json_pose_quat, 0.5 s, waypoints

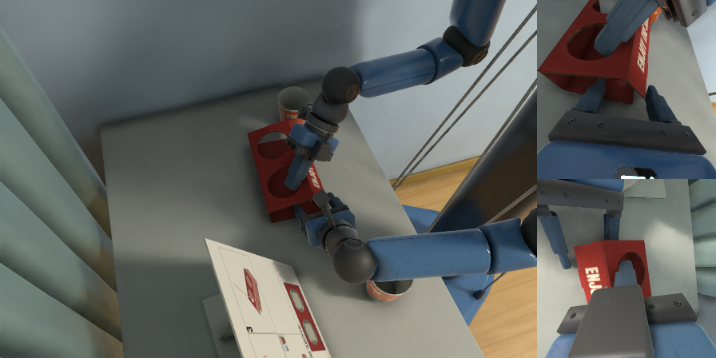R 429 -97 71, 55 38 -74, 82 -6 57, 0. L 391 -54 22, -5 -83 -56, -100 3 4, 70. Base. Camera 618 333 818, -16 -51 -84, -95 31 -1
{"right": {"position": [0.429, -0.097, 0.071], "rotation": [0.077, 0.639, 0.681, 0.350], "gripper": 0.000}, "left": {"position": [0.391, -0.054, 0.022], "rotation": [0.351, 0.621, -0.626, 0.314], "gripper": 0.070}, "base": [0.000, 0.000, 0.000]}

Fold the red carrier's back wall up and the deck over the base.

{"right": {"position": [0.424, -0.098, 0.055], "rotation": [0.076, 0.640, 0.680, 0.348]}, "left": {"position": [0.387, -0.054, 0.010], "rotation": [0.357, 0.634, -0.622, 0.290]}, "base": [-0.001, -0.001, 0.000]}
